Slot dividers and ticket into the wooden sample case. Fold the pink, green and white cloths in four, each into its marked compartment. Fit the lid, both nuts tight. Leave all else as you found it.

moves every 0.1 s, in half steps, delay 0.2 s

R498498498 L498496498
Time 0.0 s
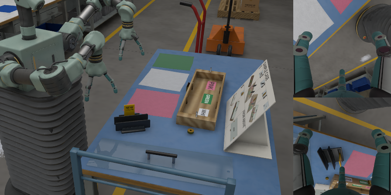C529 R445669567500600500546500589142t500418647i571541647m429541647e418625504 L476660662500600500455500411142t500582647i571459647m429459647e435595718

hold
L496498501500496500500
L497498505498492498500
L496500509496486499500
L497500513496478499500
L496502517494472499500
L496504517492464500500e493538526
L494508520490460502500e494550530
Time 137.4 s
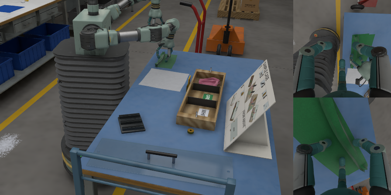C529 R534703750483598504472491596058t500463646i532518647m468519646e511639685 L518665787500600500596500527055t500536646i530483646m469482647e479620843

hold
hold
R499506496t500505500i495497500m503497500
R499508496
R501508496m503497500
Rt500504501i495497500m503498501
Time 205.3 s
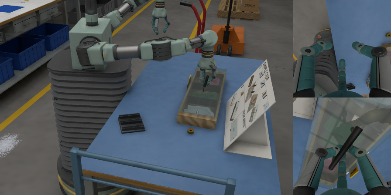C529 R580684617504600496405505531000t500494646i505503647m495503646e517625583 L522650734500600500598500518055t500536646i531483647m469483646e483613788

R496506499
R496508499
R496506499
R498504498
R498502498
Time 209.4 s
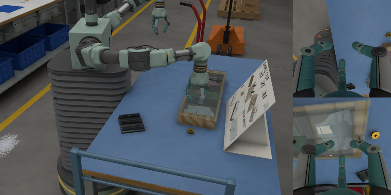C529 R561681566503600501425503434044t500470647i525515647m474515647e493620544 L522650734500600500598500518055t500536646i531483647m469483646e483613788

R456530383497430503500
R465544405498444500500
R477550442498464500500
R487548468498480500500
R494530489
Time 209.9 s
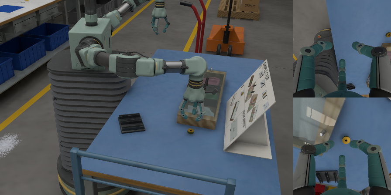C529 R552687541501600501467501406044t500470647i525515647m474515647e482623533 L522650734500600500598500518055t500536646i531483647m469483646e483613788

hold
R498502500500500500500
hold
hold
hold
hold
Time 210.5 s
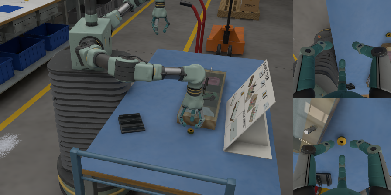C529 R551693538500600500472500404044t500470647i525515647m474515647e481626532 L522650734500600500598500518055t500536646i531483647m469483646e483613788

hold
R499498504
hold
hold
R498496502
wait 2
R498504500
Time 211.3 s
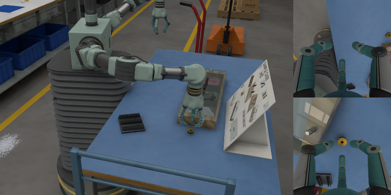C529 R552693539500600500472500404044t500470647i525515647m474515647e481626532 L522650734500600500598500518055t500536646i531483647m469483646e483613788

R498514500
R498528500
R500536500t500501500i499499500m502499500
R500540500t500505499i495496498m506497498
R498538500t500501500i499499500m501499500
R498530500t500501500
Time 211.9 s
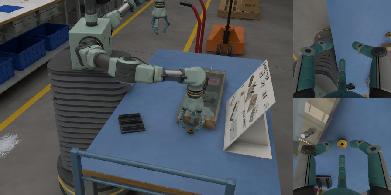C529 R552697539500600500472500404043t500470647i525515647m474515647e482628532 L522650734500600500598500518055t500536646i531483647m469483646e483613788

R497524503t500497501
Rm499501500
Rt500497501
Rt500497500
R500510508495498503500t500497500
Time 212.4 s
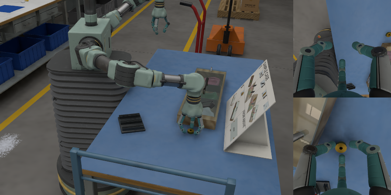C529 R552702538502600502471503404039t500474646i524514647m476514647e481631531 L522650734500600500598500518055t500536646i531483647m469483646e483613788

hold
Rt500496500
Rt500496501
Rt500503500i496498500m504498500
Rt500504500
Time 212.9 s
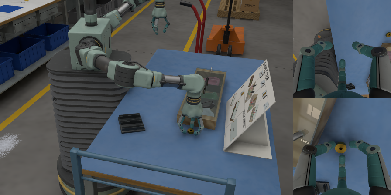C529 R552702537502600503472504404039t500473646i524514647m476514647e481631531 L522650734500600500598500518055t500536646i531483647m469483646e483613788

Rt500505500i496498500m504498500
Rt500504500i496497500m504497500
Rt500504500i496497500m504497500
Rt500503499i496498498m504498498
Rt500511495i486492493m514492493
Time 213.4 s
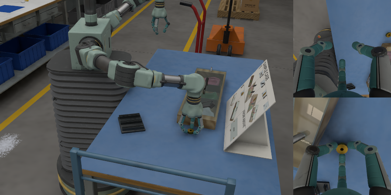C529 R552702538502600503472504404028t500479646i519511647m480511647e481632531 L522650734500600500598500518055t500536646i531483647m469483646e483613788

Rt500518491i477487486m523487486
Rt500518491i477487486m523486486
hold
Rt500515492i479489488
Rt500514493i481490489m521488488
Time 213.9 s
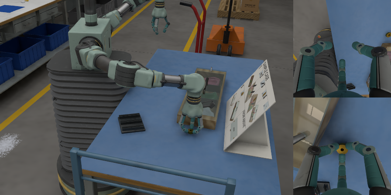C529 R552702538502600503472503404022t500483645i516509645m482510646e482631531 L522650734500600500598500518055t500536646i531483647m469483646e483613788

Rt500511494m520490489
Rt500509495i482492490m519491490
R496508501m518491490
R496498501t500508496
R496484501
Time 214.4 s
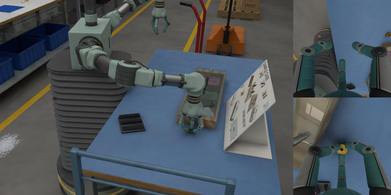C529 R552702539501600502472502404018t500486644i516507645m483509645e482631532 L522650734500600500598500518055t500536646i531483647m469483646e483613788

R499456504498496500500t500510495i481492490m519491490
R502426508498490500500
R507410521500472500500
R512410534500454500500t500510495i482494491m518492491
R521422547500434500500
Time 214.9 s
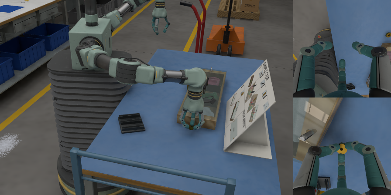C529 R553695539500600500475501403018t500485644i516506645m483508645e482628532 L522650734500600500598500518055t500536646i531483647m469483646e483613788

R527430556498420500500
R529440559498414500500
R529444557500416500500t500509495i483494491m517493491
R523456548500432500500
R514466536500450500500
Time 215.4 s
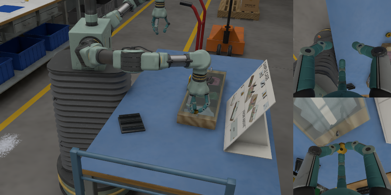C529 R558680549500600500525500403019t500486644i516507645m482508645e487619538 L522650734500600500598500518055t500536646i531483647m469483646e483613788

R506480519500472500500
hold
R498496502
hold
hold
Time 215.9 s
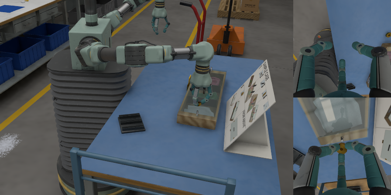C529 R560675555500600500551500414019t500486644i516507645m482508645e490615542 L522650734500600500598500518055t500536646i531483647m469483646e483613788

R498498500500496498500
R498500500500492498500
R498504500500484500500
R498508500500474500500
R498510500500466500500
R498510500500462500500
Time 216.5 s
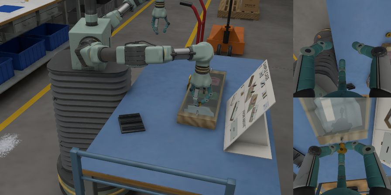C529 R561676555500600500556500417019t500486644i516507645m482508645e490615542 L522650734500600500598500518055t500536646i531483647m469483646e483613788

R498512500500460500500
R498512500500460500500
R500512500500460500500
R500512500500466500500
R500512500500470500500
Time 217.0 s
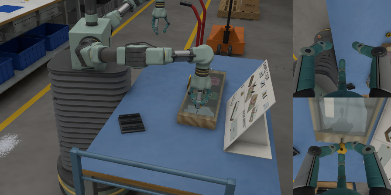C529 R561679555500600500576500435019t500486644i516507645m482508645e491616542 L522650734500600500598500518055t500536646i531483647m469483646e483613788

R498512500500476500500
R498512500
R496512501500492498500
R498512498500496498500
R498512498
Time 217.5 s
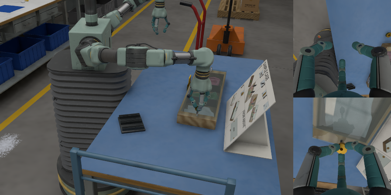C529 R561682555500600500587500450019t500486644i516507645m482508645e491618542 L522650734500600500598500518055t500536646i531483647m469483646e483613788

R498496498
hold
hold
hold
Rt500510495
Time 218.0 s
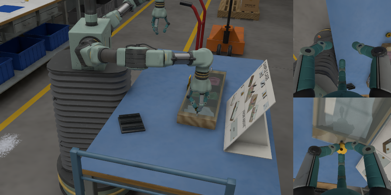C529 R561682555500600500588500452019t500485644i516507645m482508645e491618542 L522650734500600500598500518055t500536646i531483647m469483646e483613788

hold
R498494500t500512493i481493489m519491490
R498492500
R498484500
R498476500
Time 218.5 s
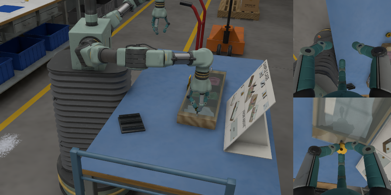C529 R561682555501600500587500451019t500485644i516507645m482508645e491618542 L522650734500600500598500518055t500536646i531483647m469483646e483613788

R498468500t500513493i480493489m520491489
R496466499i480492489m521491489
R496468499
R496474499
R498482500
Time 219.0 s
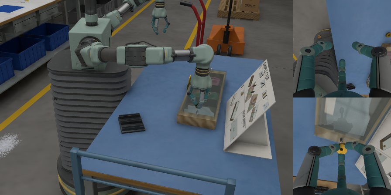C529 R561677555501600500587500451018t500486644i516507645m482508645e491616543 L522650734500600500598500518055t500536646i531483647m469483646e483613788

hold
R498494500
hold
Ri480493489m520491490
hold
hold
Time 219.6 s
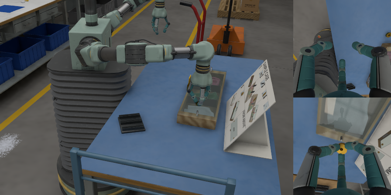C529 R561675555501600500587500451018t500486644i516507645m482508645e490614543 L522650734500600500598500518055t500536646i531483647m469483646e483613788

hold
R498498500t500512494i482493490m520491490
R498502500
R496506501500498500500
R496510501t500511494i483493491m519492490
R496510501t500510494m518492491
R496512501i484494492m517493491
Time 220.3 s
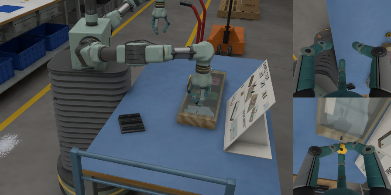C529 R561675555501600500588500452018t500486644i516507645m482508645e491614543 L522650734500600500598500518055t500536646i531483647m469483646e483613788

R498512500t500509495m517493492
R498512500i485494493
R498512500
R496512501
R496512501
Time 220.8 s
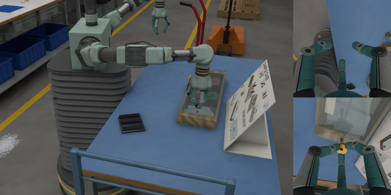C529 R561678555500600500588500452019t500486644i516507645m482508645e491616542 L522650734500600500598500518055t500536646i531483647m469483646e483613788

R496512501m516493492
R498512500i485495492
R498512500t500508496m515493493
R498512500
R498512500
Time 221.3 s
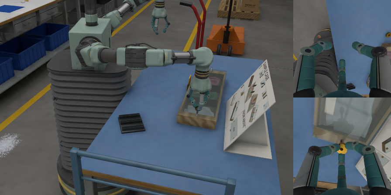C529 R561681555500600500588500452019t500486644i516507645m482508645e491617542 L522650734500600500598500518055t500536646i531483647m469483646e483613788

R498496500
Rt500509495m516493492
hold
hold
hold
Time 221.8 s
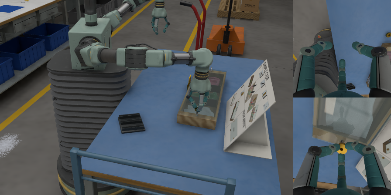C529 R561682555500600500588500452019t500486644i516507645m482508646e491618542 L522650734500600500598500518055t500536646i531483647m469483646e483613788

hold
R498490500500500500500t500510495i484494492m518493491
R498482500
R498470500
R496462499
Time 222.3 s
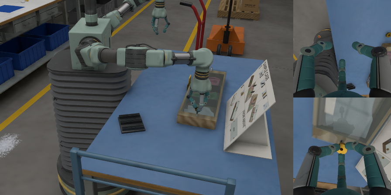C529 R561682555500600500588500452019t500486644i516507645m482508646e491617542 L522650734500600500598500518055t500536646i531483647m469483646e483613788

R496462499
R496468499
hold
R498490500
hold
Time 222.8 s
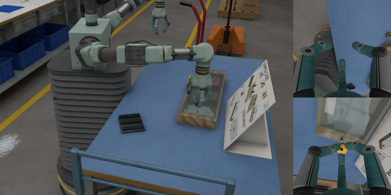C529 R561676555500600500588500452019t500486644i516507645m482509646e491614543 L522650734500600500598500518055t500536646i531483647m469483646e483613788

R498496500
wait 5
R496498499
hold
hold
Rt500509495i485494493m517492492
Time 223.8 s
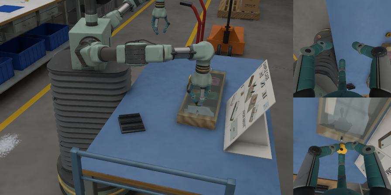C529 R561675555500600500588500452019t500486644i516507645m482509646e491614543 L522650734500600500598500518055t500536646i531483647m469483646e483613788

R498496500
hold
R498498500
R498502500
R498506500t500508495i485495493m516493492
R496510501
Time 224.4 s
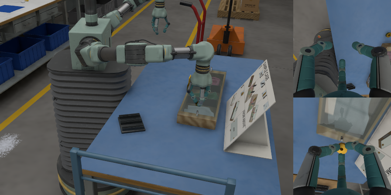C529 R561675554500600500588500452019t500486644i517507645m482508646e490614543 L522650734500600500598500518055t500536646i531483647m469483646e483613788

R496512501
R496512501t500509495i484494492m517492491
R496512501t500511495i483493491m518491490
R498512502t500511494i482493490m519491489
R498512502
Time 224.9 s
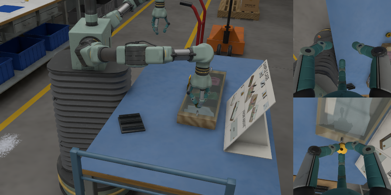C529 R561677554500600500588500452019t500486644i517507645m482508646e490615542 L522650734500600500598500518055t500536646i531483647m469483646e483613788

R498512502i482493491m518491490
R496512501
R496512501
R496512499i483494492
R498512500
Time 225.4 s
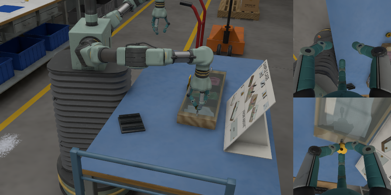C529 R561680555500600500588500452019t500486644i516507645m483508645e491617542 L522650734500600500598500518055t500536646i531483647m469483646e483613788

R498512500
R498498500t500510495m517492491
hold
hold
hold
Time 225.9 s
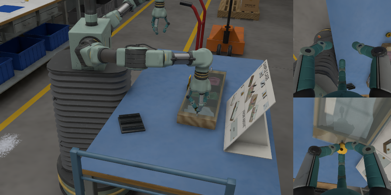C529 R560682555500600500588500452019t500486644i517507645m483508645e491618542 L522650734500600500598500518055t500536646i531483647m469483646e483613788

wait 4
R498500500
R498502500
hold
Rt500509495i484495492
hold
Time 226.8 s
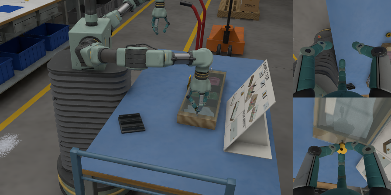C529 R561682555500600500588500452019t500486644i516507645m482508645e491618542 L522650734500600500598500518055t500536646i531483647m469483646e483613788

hold
R498498498
hold
R496498501t500510494i483494491
R498496502
R498498502
R497498503t500511494i482494491m519491490
R496500501t500512494i481493490m520491489
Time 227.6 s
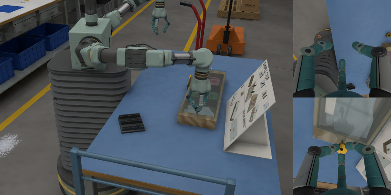C529 R561682555500600500588500452019t500486644i516507645m482508645e491618542 L522650734500600500598500518055t500536646i531483647m469483646e483613788

R496502501i480492489m520490488
hold
R498504500i481493490m520490489
hold
R498506500m519491490
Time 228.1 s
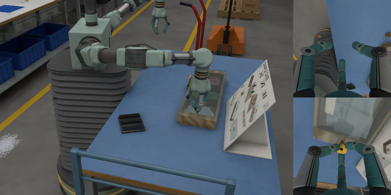C529 R560682555500600500588500452018t500486644i516507645m483508645e491618542 L522650734500600500598500518055t500536646i531483647m469483646e483613788

hold
R498504498i482494491m519492490
R498504498500500502500
hold
hold
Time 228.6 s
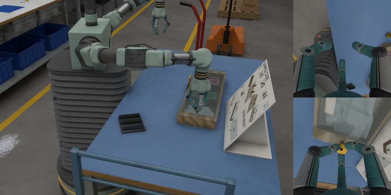C529 R560682555500600500588500452018t500486644i516507645m483508645e491618542 L522650734500600500598500518055t500536646i531483647m469483646e483613788

hold
R498502500
hold
hold
R498504498t500511494m518492491
R498502498
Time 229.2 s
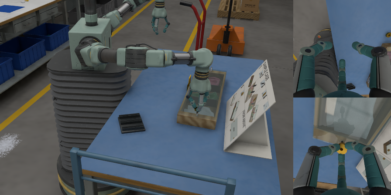C529 R560682555500600500588500452018t500486644i516507645m483508645e491618542 L522650734500600500598500518055t500536646i531483647m469483646e483613788

R502500498
hold
R502498498
R499496494
R498498498
R496500499
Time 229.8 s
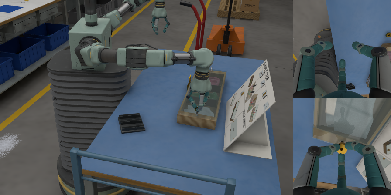C529 R561682555499600500588501452019t500485644i516507645m483508645e491618542 L522650734500600500598500518055t500536646i531483647m469483646e483613788

R496502501
hold
R498504500
R496504499
R493500497
